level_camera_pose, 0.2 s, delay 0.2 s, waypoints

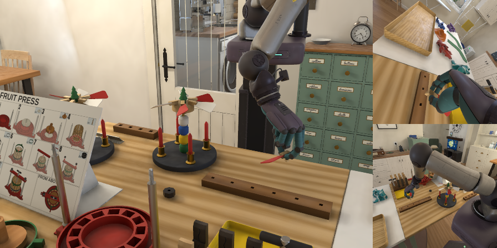R 243 396 799, -4 100 4, 66 5 -75, 8, tips 16 36 123, 23 60 124, 6 60 124, -10 43 56, -22 41 51. Base. Camera 537, -1 36 93, 100 3 0
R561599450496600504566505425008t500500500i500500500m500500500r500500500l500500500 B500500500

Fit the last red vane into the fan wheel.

R541587468497600506538506408001t500512496i499497499m500493497l501499501
